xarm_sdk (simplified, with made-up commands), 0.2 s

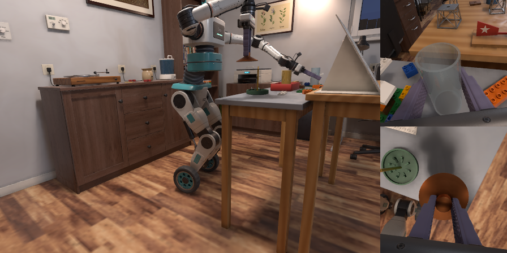R 422 -357 951, 0 0 -100, 4 -100 0, 29. L 755 320 805, 88 11 -47, 13 -99 0, 55. Base. Camera 701 -1481 872, -46 85 -24, 88 47 -3
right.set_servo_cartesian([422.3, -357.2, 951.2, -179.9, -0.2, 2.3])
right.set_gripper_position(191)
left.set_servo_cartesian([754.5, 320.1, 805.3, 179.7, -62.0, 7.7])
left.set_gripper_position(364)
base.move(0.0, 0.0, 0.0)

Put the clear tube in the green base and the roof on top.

right.set_servo_cartesian([421.9, -357.4, 951.7, -179.9, -0.2, 2.3])
right.set_gripper_position(131)
left.set_servo_cartesian([748.9, 308.3, 843.6, 179.7, -62.0, 6.1])
left.set_gripper_position(334)
